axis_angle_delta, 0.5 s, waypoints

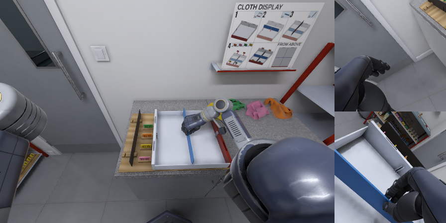R 413 -319 89, 15 2 -99, 33 94 7, 0, tips 15 40 124, 21 53 125, 4 52 125, -13 51 121, -27 49 109. L 357 382 263, -1 0 -100, -94 34 0, 96, tips 15 12 123, 21 -106 124, 4 -106 125, -13 -107 122, -28 -104 102. Base. Head -26 44. Camera 107 -37 645, 64 -32 -70, -44 -90 0

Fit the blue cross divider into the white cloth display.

right position: -0.1 0.0 -0.4; rotation: -0.40 -0.75 -0.53 0.1; thumb: 0.5 3.1 -1.6; index: -0.2 -2.3 -1.2; middle: 0.1 -0.9 -0.6; ring: 0.1 -0.3 -0.2; little: 0.0 0.0 0.0
left position: 0.0 0.0 0.0; rotation: 0.29 -0.77 0.57 0.6
base: 0.0 0.0 0.0
